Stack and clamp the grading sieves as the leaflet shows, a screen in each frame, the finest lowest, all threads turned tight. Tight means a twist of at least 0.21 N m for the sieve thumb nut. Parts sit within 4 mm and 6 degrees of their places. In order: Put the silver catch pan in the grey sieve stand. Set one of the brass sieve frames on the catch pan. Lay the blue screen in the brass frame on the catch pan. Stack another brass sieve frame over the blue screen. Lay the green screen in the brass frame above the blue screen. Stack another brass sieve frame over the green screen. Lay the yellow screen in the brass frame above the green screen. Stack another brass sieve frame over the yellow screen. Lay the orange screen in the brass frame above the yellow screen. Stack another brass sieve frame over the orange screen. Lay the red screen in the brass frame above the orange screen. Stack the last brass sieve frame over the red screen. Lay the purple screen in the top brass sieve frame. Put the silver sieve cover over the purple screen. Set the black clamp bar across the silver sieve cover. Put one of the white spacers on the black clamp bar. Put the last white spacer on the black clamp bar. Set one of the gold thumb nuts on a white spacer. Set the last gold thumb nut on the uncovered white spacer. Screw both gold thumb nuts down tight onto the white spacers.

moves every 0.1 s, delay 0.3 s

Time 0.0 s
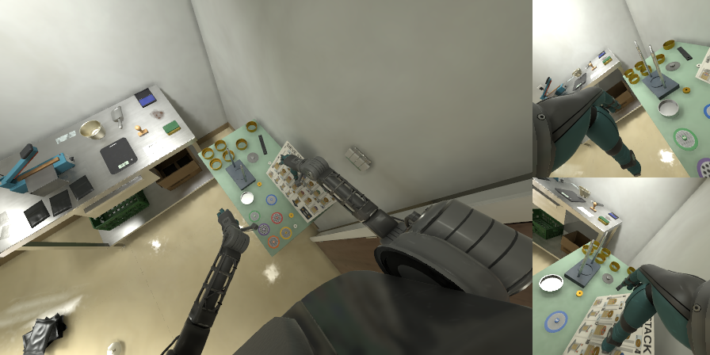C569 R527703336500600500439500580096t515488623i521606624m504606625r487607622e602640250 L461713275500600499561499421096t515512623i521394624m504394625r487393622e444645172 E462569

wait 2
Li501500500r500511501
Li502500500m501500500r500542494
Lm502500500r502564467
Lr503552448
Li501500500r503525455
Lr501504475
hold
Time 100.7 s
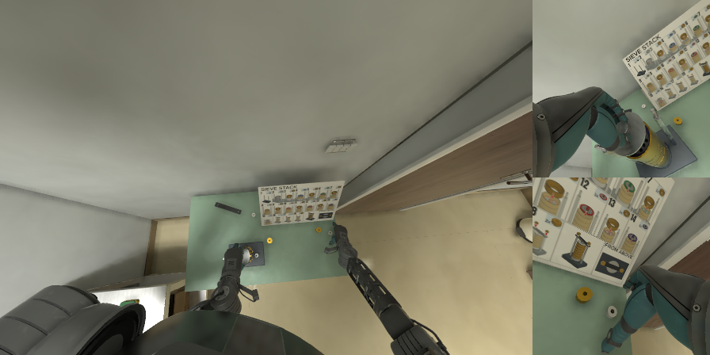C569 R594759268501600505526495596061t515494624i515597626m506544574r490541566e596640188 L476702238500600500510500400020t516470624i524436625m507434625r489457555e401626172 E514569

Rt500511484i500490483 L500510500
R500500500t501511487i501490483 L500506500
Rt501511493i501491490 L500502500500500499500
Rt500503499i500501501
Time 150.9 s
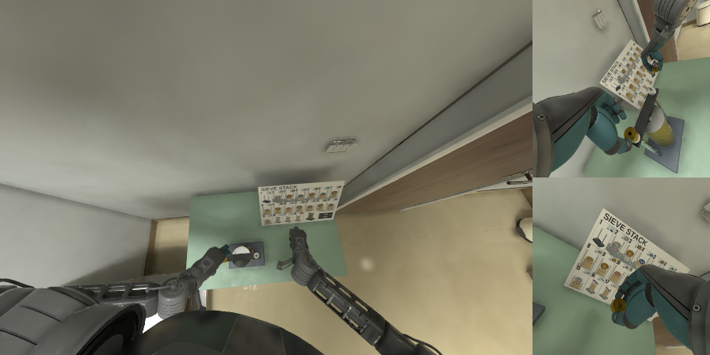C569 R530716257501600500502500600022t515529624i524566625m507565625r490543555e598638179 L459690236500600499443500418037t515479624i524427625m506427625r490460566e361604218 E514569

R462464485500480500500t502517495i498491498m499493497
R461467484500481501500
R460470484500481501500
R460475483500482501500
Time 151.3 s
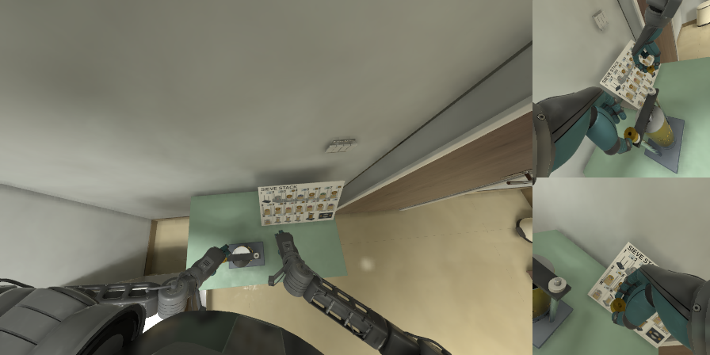C569 R514701251501600500475500597022t515529624i524566625m506565625r490543555e600638183 L459690236500600499443500418037t515479624i524427625m506427625r490460566e361604218 E514569

R462481484500483500500
R470489486499487500500
R478494490500491500500
R489498495500495501500
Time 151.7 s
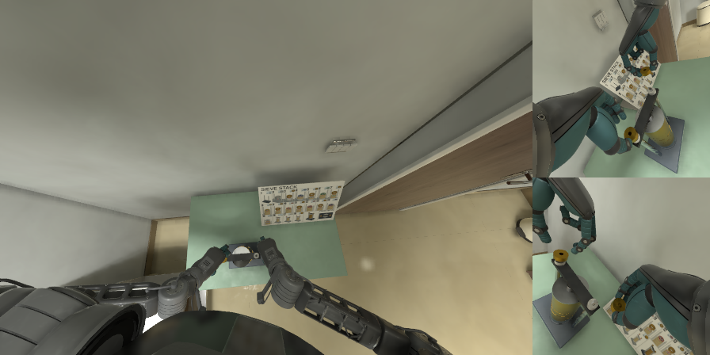C569 R498691244500600500451500587022t515529624i523566625m506565625r490543555e595641187 L459690236500600499443500418037t515479624i524427625m506427625r490460566e361604218 E514569

hold
hold
hold
R501509498499500501500
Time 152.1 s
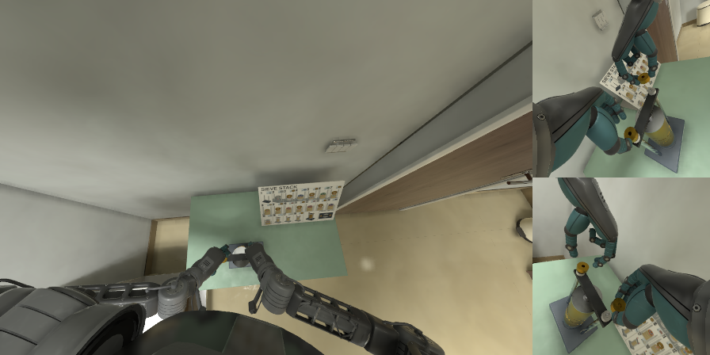C569 R492689241500600500443500582022t515529624i523566626m506565625r490543555e592642189 L459690236500600499443500417037t515479624i524427625m506427625r490460566e361604218 E514569

R502518496
R503520497499500501500e504498499
R501515500499500501500e503499502
R501510503
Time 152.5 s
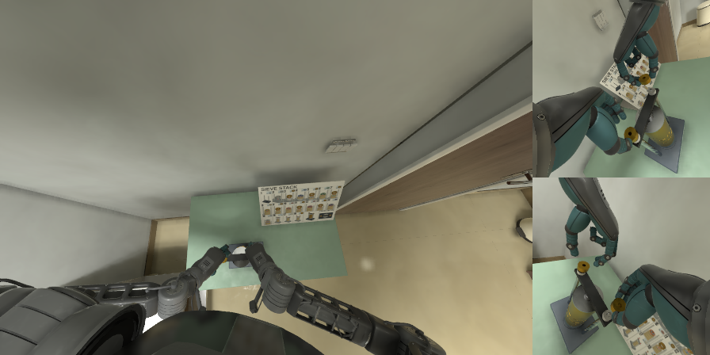C569 R493693241499600499443500582022t515529624i523566626m506565625r490543555e593642188 L459690236500600499443500418037t515479624i524427625m506427625r490460566e361604218 E514569

R499506502
R500504503t500516495
R500503503
R500503501
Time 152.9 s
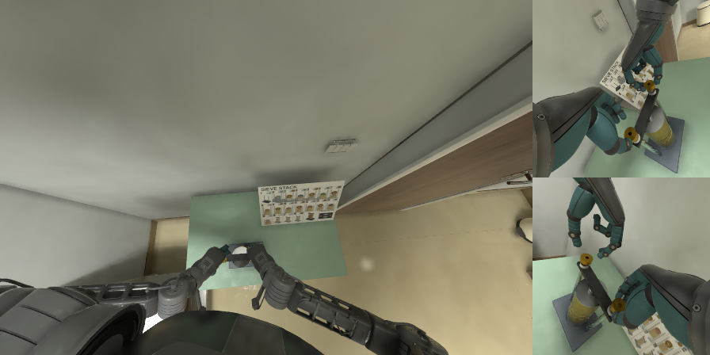C569 R493698241498600498443500582022t515529624i523566626m506565625r490543555e593642189 L459690236500600499443500418037t515479624i524427625m506427625r490460566e361604218 E514569

R500503500
R500503500
hold
hold
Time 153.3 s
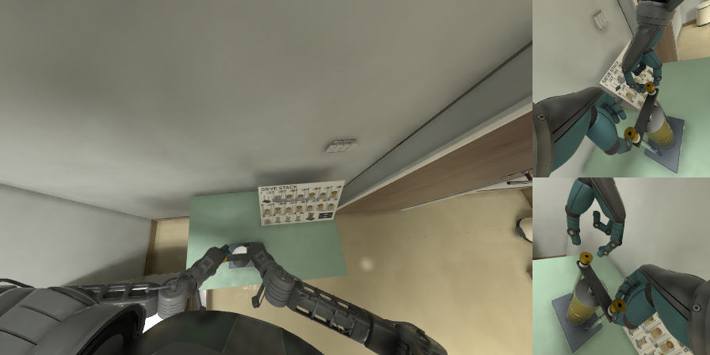C569 R493699241498600498443500582022t515529624i524566625m506565624r490543555e593642189 L459690236500600499443500418037t515479624i524427625m506427625r490460566e361604218 E514569

Rt501509498i499495499m500497499 L500509501
Rt500501500i500501500m500500501 L499518501501500500500
Rt500498500i500502500m500502500 L499522500
R500501500500497500500t500496500i500504500m500504500 L500519500500499500500m500499500
R499500499501480499500i500504500m500504500 L500511500500495500500t500495500i500502500m500501500r500500499
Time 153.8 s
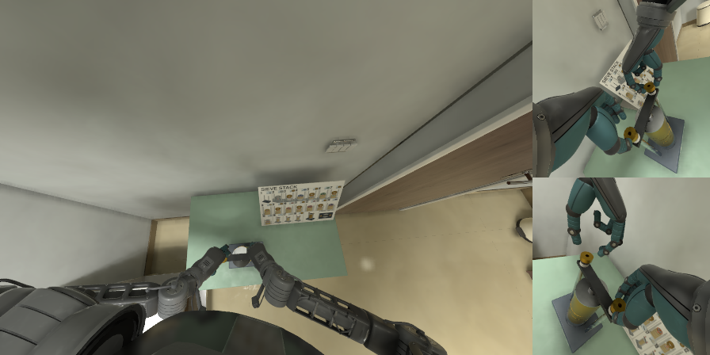C569 R493699241498600498443500582022t515528624i524566626m506565624r490543555e593642189 L459692236500600500444500417037t515479624i524427625m506427625r490460566e362606217 E514569

R497499498502461499500m500503500 L500504500500491500500t500499500i500501500m500502500r501500500
R498498499502450500500t500498500r500499502e526476565 L500501500500489500500t500495500i500502500r500500499
R499499498501447501500m500501500r500499505 L500500501500488500500t500502500i500500501r500500501
R500499499500447501500m500502501r500499506 L500500501500488500500i500500501
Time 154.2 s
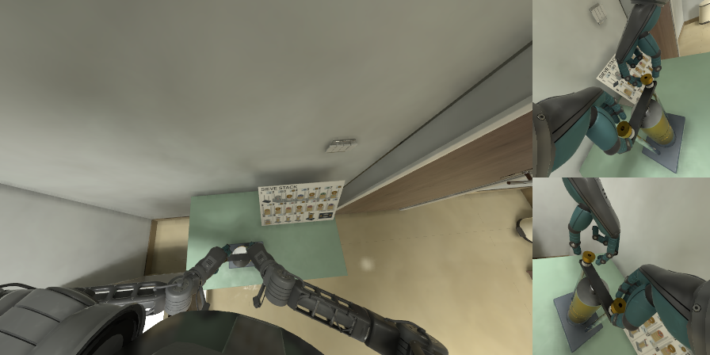C569 R493699241499600499435500576029t515525624i524570626m506568625r490543555e595641191 L459698236500600500446500416036t515478624i524428625m506427625r490460566e364608214 E514569

R499499498500448501500m501502501r500499505 L500500500500488500500i500499500
R499499499500448501500r500499505 L500500500500488500500i500500499
R499500499499447501500r500498504 L500500500500488500500
R499500499499446501500r500499503e467478551 L499500500500488500500
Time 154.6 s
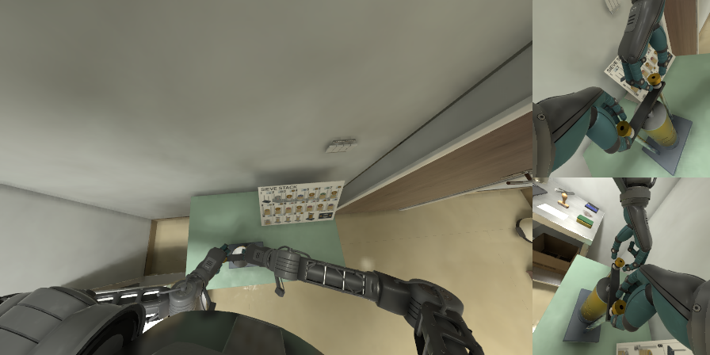C569 R493699241501600501400501507033t515523624i524571626m506570625r490542560e601627227 L459699236500600500462500408034t515477624i524429626m506429625r490460566e367612207 E514569

R499499498499443502500 L499500500500487501500
R499499497499440502500 L499500499500486501500
R498499499500438501500 L500500500500486500500
R497499498500439501500 L499500500500487500500e510508488
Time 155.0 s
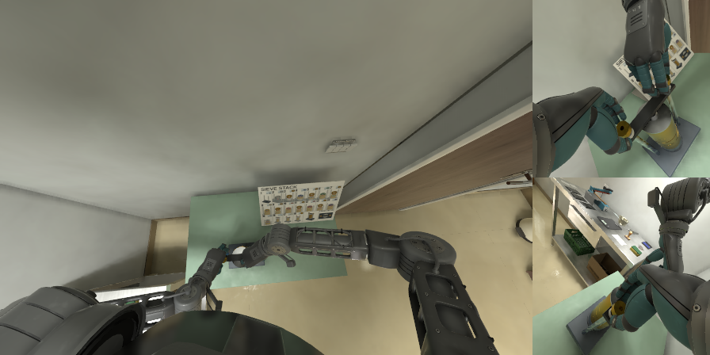C569 R493700241501600501421501439035t515521624i524571626m507571625r490540565e589618248 L459699236500600500478500402034t515478624i524429625m506429625r490460566e370615201 E514569

R498500497500442501500t499502500 L500500500500487500500
R500500498499448501500t498504500e454499509 L500500500500488500500
R500500498500467500500 L500500499
R499500498500486499500 L500500499500497500500
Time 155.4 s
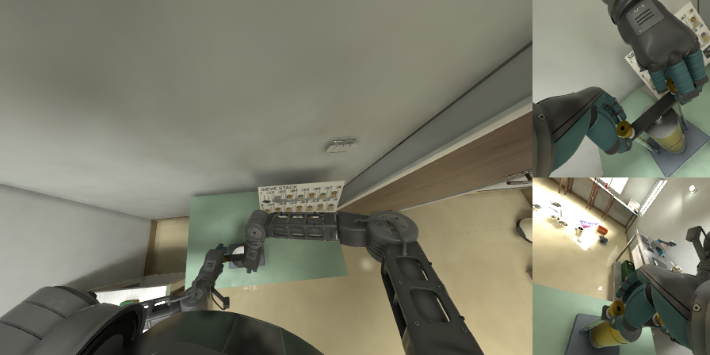C569 R493699241500600501493501400036t516520624i524571626m507571625r490540565e569615258 L459698236500600500497500400035t515478624i524429625m506429625r490460566e374618196 E514569

R500500499500497499500t499503500
R500500499
Rt500503499
L500500500e496503513
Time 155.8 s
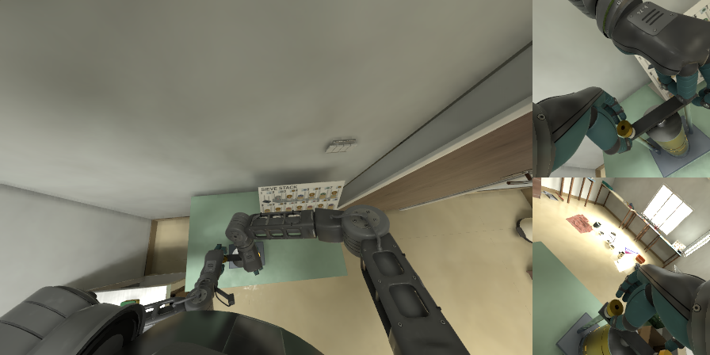C569 R493699241500600500532500405035t514522625i524571626m507571625r490540565e561616258 L459699236500600500507500400035t515478624i524429625m506429625r490460566e376619193 E514569

Le494505524
Rt501504499 Le494506529
Le495505527
Le497504524
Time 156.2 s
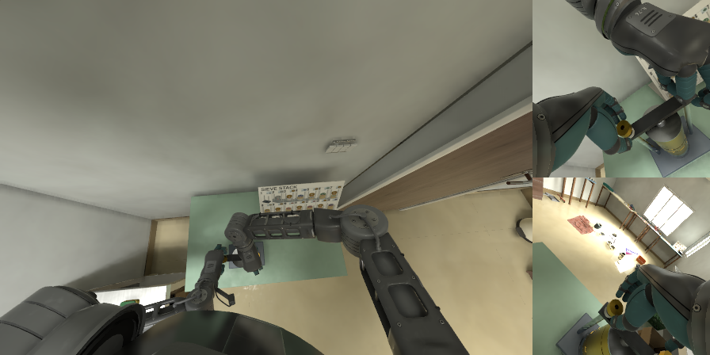C569 R493699241500600500532500405035t514521624i524571626m507571625r490540565e561616258 L459699236500600500507500400035t515478624i524429625m506429625r490460566e375620198 E514569

hold
hold
hold
Rt501504500
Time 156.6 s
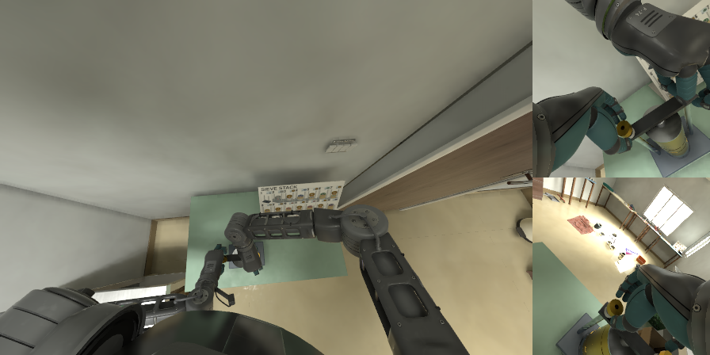C569 R493699241500600500532500405034t514522624i524571626m507571625r490540565e561615258 L459698236500600500507500400035t515478624i524429625m506429625r490460566e374621207 E514569

hold
hold
Le501499491
Rt501505499 Le502497481
Le504495474
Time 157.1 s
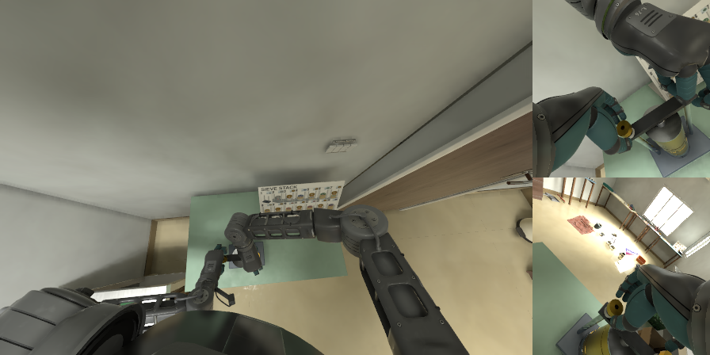C569 R493699241500600500532500405035t515522625i524571626m507571625r490540565e561616258 L459699236500600500507500400035t515478624i524429625m506429625r490460566e374621207 E514569

Le505494472
Le505495475
hold
hold
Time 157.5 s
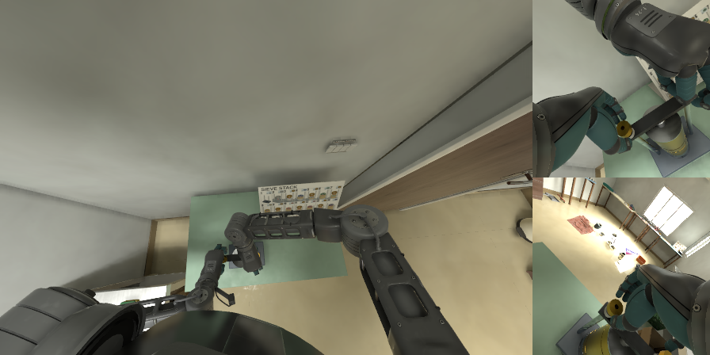C569 R493699241500600500532500405034t515522624i524571626m507571625r490540565e561616258 L459698236500600500507500400035t515478624i524429625m506429625r490460566e375620198 E514569

hold
hold
Le496503515
Le494505526
L500500501e494505530
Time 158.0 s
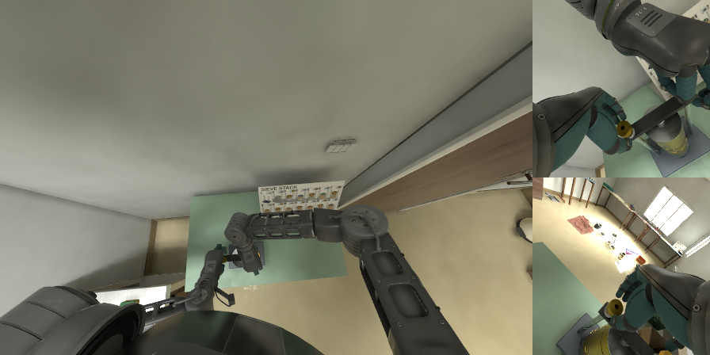C569 R493699241500600500532500405034t515522624i524571626m507571625r490540565e561616258 L459698236500600500507500400035t515478624i524429625m506429625r490460566e376619194 E514569

Le496504526
hold
Rt502505500 Le499502509
hold
